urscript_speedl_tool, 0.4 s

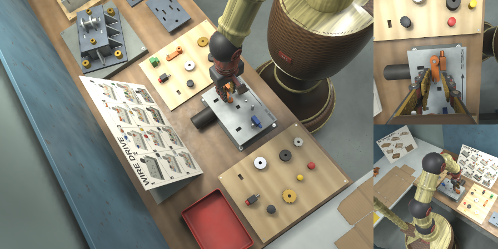R -2 916 413, 0 100 0, 85 0 53, 27. Camera 1007, -15 94 31, 99 15 0

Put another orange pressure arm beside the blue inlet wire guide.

speedl(in_tool([0.138, -0.030, -0.063, 0.01, 0.00, -0.78]), a=5)
rq_move(180)
